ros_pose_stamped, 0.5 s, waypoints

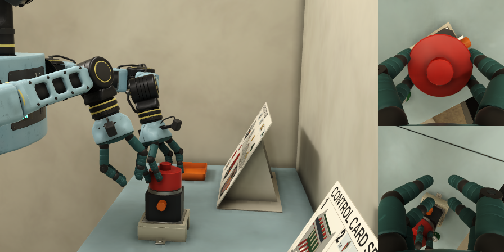R 437 -215 215, 34 1 -94, -89 -31 -33, 19, tips 19 -18 131, 19 18 131, -19 18 131, -19 -18 131. L 469 6 158, 27 -14 -95, -50 -87 -1, 68, tips 19 41 131, 19 -43 131, -19 -42 131, -19 40 131. Base. Camera 693 -1187 513, -13 97 -19, 99 14 1
right_pose: {position: {x: 0.4369, y: -0.2149, z: 0.2155}, orientation: {x: -0.798, y: 0.577, z: -0.140, w: 0.105}}
right_gripper: {position: 0.0191}
right_thumb: {thumb_x: 0.0186, thumb_y: -0.0177, thumb_z: 0.1313}
right_index: {index_x: 0.0186, index_y: 0.0176, index_z: 0.1313}
right_middle: {middle_x: -0.0186, middle_y: 0.0176, middle_z: 0.1313}
right_ring: {ring_x: -0.0186, ring_y: -0.0176, ring_z: 0.1313}
left_pose: {position: {x: 0.4688, y: 0.0056, z: 0.1582}, orientation: {x: 0.954, y: -0.257, z: 0.149, w: 0.036}}
left_gripper: {position: 0.0677}
left_thumb: {thumb_x: 0.0195, thumb_y: 0.0407, thumb_z: 0.1308}
left_index: {index_x: 0.0186, index_y: -0.0432, index_z: 0.1315}
left_middle: {middle_x: -0.0186, middle_y: -0.0418, middle_z: 0.1314}
left_ring: {ring_x: -0.0186, ring_y: 0.0398, ring_z: 0.1313}
base: {forward: 0.0000, left: 0.0000, turn_left: 0.000}

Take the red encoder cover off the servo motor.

right_pose: {position: {x: 0.4371, y: -0.2141, z: 0.2155}, orientation: {x: -0.798, y: 0.577, z: -0.140, w: 0.105}}
right_gripper: {position: 0.0192}
right_thumb: {thumb_x: 0.0186, thumb_y: -0.0179, thumb_z: 0.1314}
right_index: {index_x: 0.0186, index_y: 0.0175, index_z: 0.1314}
right_middle: {middle_x: -0.0186, middle_y: 0.0175, middle_z: 0.1314}
right_ring: {ring_x: -0.0186, ring_y: -0.0175, ring_z: 0.1314}
left_pose: {position: {x: 0.4685, y: 0.0057, z: 0.1806}, orientation: {x: 0.954, y: -0.255, z: 0.153, w: 0.038}}
left_gripper: {position: 0.0529}
left_thumb: {thumb_x: 0.0187, thumb_y: 0.0008, thumb_z: 0.1184}
left_index: {index_x: 0.0186, index_y: 0.0153, index_z: 0.1064}
left_middle: {middle_x: -0.0186, middle_y: 0.0158, middle_z: 0.1055}
left_ring: {ring_x: -0.0186, ring_y: -0.0152, ring_z: 0.1066}
base: {forward: 0.0001, left: -0.0003, turn_left: 0.000}
